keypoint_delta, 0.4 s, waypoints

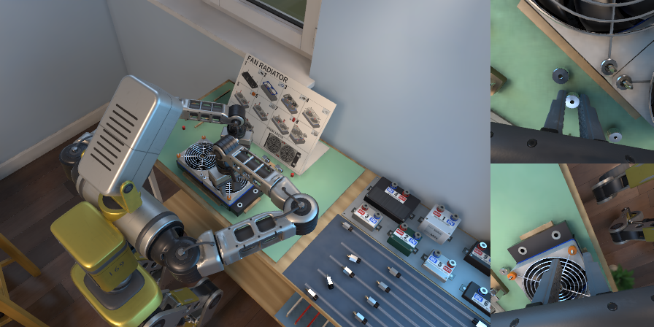R -51 1025 694, 0 100 0, -83 0 -56, 31. L -28 1129 927, 0 100 0, -97 0 24, 18. Base. Camera 1938, 0 79 62, 100 0 0

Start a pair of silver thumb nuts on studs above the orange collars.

R500500500 L499484500518500496482500504
